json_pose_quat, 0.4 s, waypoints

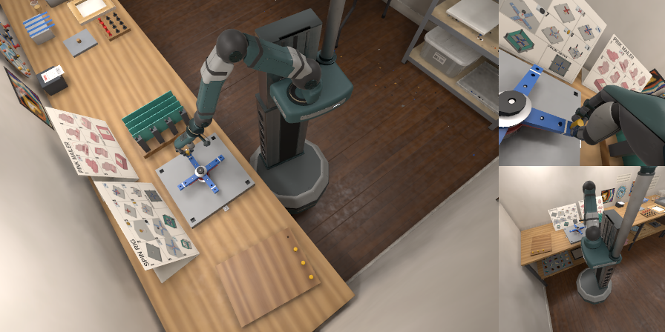R -5 -544 904, 2 -5 -100, -18 -98 5, 7, tips 14 33 124, 24 53 126, 7 56 125. Base. Camera 728 -453 2100, -41 10 -90, 40 91 -8
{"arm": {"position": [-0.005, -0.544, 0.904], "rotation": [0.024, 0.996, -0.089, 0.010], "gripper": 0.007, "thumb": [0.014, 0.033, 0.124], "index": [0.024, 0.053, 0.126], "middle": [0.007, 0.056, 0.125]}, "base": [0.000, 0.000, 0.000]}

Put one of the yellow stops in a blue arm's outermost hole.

{"arm": {"position": [-0.004, -0.544, 0.889], "gripper": 0.000, "thumb": [0.017, 0.053, 0.118], "index": [0.022, 0.043, 0.122], "middle": [0.006, 0.047, 0.121]}}
